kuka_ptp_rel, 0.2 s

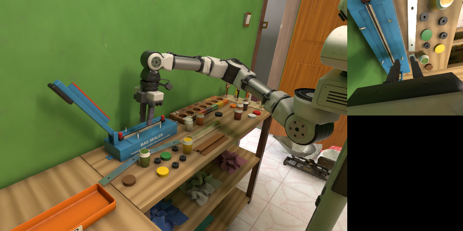R joints 20 105 -81 91 108 -90 -17, 713 275 132, 0 14 -99, -100 -1 0, 28. Torso joints 512. Base. Camera 149 743 495, 61 -67 -42, -73 -68 4

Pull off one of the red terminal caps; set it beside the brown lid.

PTP_REL {A1 -7.18, A2 -0.40, A3 -1.89, A4 -10.00, A5 -0.74, A6 0.32, A7 -3.09}
SET_torso({t1 -1.1})
